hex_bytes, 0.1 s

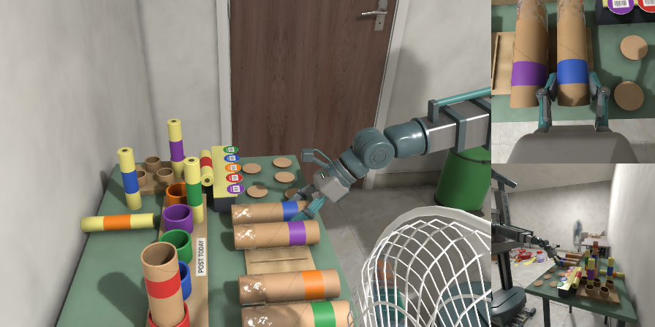R 111 567 725, -70 71 -6, -9 0 100, 51. Base. Camera 599, 0 51 86, 100 0 0

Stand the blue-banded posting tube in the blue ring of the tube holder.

89580076A7FF7F57FF822800800800
